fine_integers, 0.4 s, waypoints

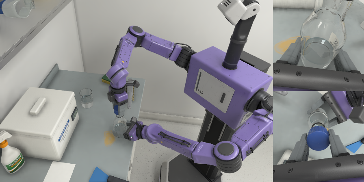R 517 -220 178, 0 0 -100, 8 100 0, 46. L 513 -222 38, 37 -85 -37, -92 -40 0, 70. Camera 923 433 958, -47 -60 -65, -80 60 3
51709,-22028,17784,1274,31354,17,4582,51316,-22156,3765,18374,-11974,12361,6968

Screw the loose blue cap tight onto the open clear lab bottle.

51359,-21937,15472,1265,31359,28,3582,51339,-22172,3747,18385,-11959,12367,5951
